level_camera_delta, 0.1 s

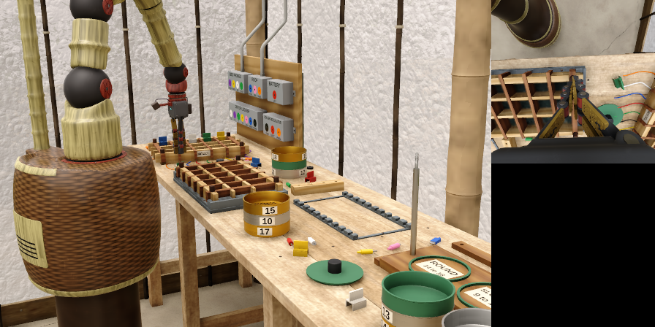R -251 477 2118, 0 100 0, -38 0 93, 0. Base. Camera 605, -1 25 97, 100 3 0

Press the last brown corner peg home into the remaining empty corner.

R500513500500500500500 B500500500
